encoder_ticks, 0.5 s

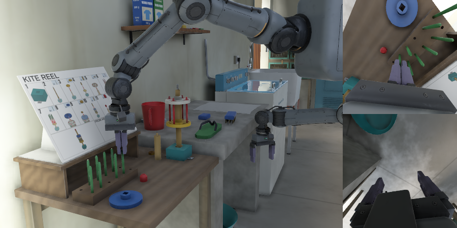R joints 9 -7 -40 76 -2 -87 42, 389 52 599, 0 0 -100, 0 -100 0, 94. L joints 30 113 -82 82 -42 26 57, 128 774 815, 0 0 -100, 27 96 0, 7. Torso joints 338. Base. Camera -897 925 1147, 93 -30 -21, -31 -95 -3
2151,1964,1596,2910,2028,1053,2527,94,2388,3329,1113,2979,1572,2339,2696,7,338,0,0,2048

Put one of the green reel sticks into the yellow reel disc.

2151,1964,1596,2910,2028,1054,2527,94,2376,3382,1164,3006,1526,2363,2684,0,338,0,0,2048
